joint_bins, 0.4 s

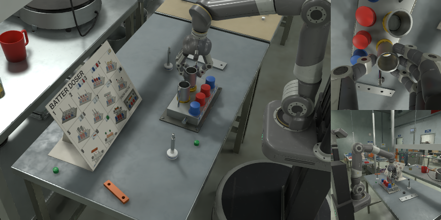R joints 6 -1 -4 113 -20 76 -34, 486 -70 962, 7 0 -100, 100 4 7, 45, tips 0 -31 176, 30 22 176, 0 36 179, -30 21 176. Torso joints 574. Base. Camera 352 1274 2017, 13 -71 -69, -98 -20 3

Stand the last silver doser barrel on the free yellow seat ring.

128 128 128 131 129 125 129 50 128 128 128 128 128 128 128 128 128 128 128 128 128 128 128 128
